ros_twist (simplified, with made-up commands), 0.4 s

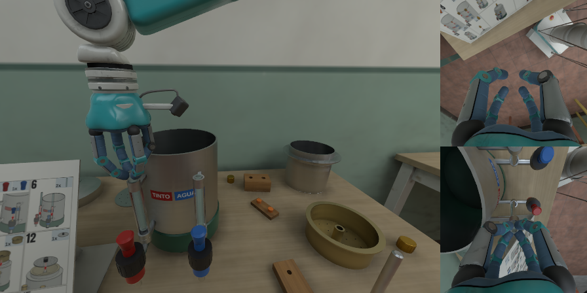R 446 -44 259, 0 1 -100, -34 94 1, 7, tips 0 -10 122, 11 0 123, 0 11 123, -9 0 122. L 354 352 332, 0 -1 -100, -10 -100 1, 30, tips 0 22 123, 22 0 123, 0 -22 123, -22 0 123. Base. Camera 156 -47 396, 80 -48 -35, -51 -86 0

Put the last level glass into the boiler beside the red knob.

right_twist: {linear: {x: 0.000, y: -0.001, z: 0.056}, angular: {x: 0.01, y: 0.02, z: 0.00}}
right_gripper: {position: 0.000}
right_thumb: {thumb_x: 0.000, thumb_y: 0.000, thumb_z: 0.000}
right_index: {index_x: 0.000, index_y: 0.000, index_z: 0.000}
right_middle: {middle_x: 0.000, middle_y: 0.000, middle_z: 0.000}
right_ring: {ring_x: 0.000, ring_y: 0.000, ring_z: 0.000}
left_twist: {linear: {x: 0.000, y: 0.000, z: 0.000}, angular: {x: 0.00, y: 0.00, z: 0.00}}
left_gripper: {position: 0.030}
left_thumb: {thumb_x: 0.000, thumb_y: 0.000, thumb_z: 0.000}
left_index: {index_x: 0.000, index_y: 0.000, index_z: 0.000}
left_middle: {middle_x: 0.000, middle_y: 0.000, middle_z: 0.000}
left_ring: {ring_x: 0.000, ring_y: 0.000, ring_z: 0.000}
cmd_vel: {linear: {x: 0.000, y: 0.000}, angular: {z: 0.000}}
